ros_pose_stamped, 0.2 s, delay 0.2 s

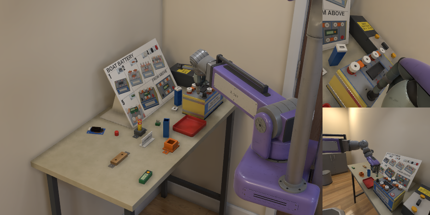R 500 -386 166, 0 0 -100, 18 -98 0, 12, tips 15 26 122, 15 69 123, 6 37 87, -9 31 78, -18 32 70. Base. Camera -220 1504 1245, 37 -78 -50, -90 -44 0
pose: {position: {x: 0.4999, y: -0.3865, z: 0.1658}, orientation: {x: 0.996, y: 0.091, z: 0.001, w: 0.001}}
gripper: {position: 0.0116}
thumb: {thumb_x: 0.0152, thumb_y: 0.0265, thumb_z: 0.1216}
index: {index_x: 0.0148, index_y: 0.0694, index_z: 0.1227}
middle: {middle_x: 0.0061, middle_y: 0.0368, middle_z: 0.0870}
ring: {ring_x: -0.0087, ring_y: 0.0314, ring_z: 0.0785}
little: {little_x: -0.0183, little_y: 0.0319, little_z: 0.0703}
base: {forward: 0.0000, left: 0.0000, turn_left: 0.000}

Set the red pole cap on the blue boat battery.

pose: {position: {x: 0.5666, y: -0.3123, z: 0.1510}, orientation: {x: 0.988, y: 0.156, z: -0.001, w: 0.001}}
gripper: {position: 0.0114}
thumb: {thumb_x: 0.0154, thumb_y: 0.0267, thumb_z: 0.1216}
index: {index_x: 0.0149, index_y: 0.0687, index_z: 0.1226}
middle: {middle_x: 0.0058, middle_y: 0.0361, middle_z: 0.0862}
ring: {ring_x: -0.0088, ring_y: 0.0313, ring_z: 0.0781}
little: {little_x: -0.0180, little_y: 0.0321, little_z: 0.0711}
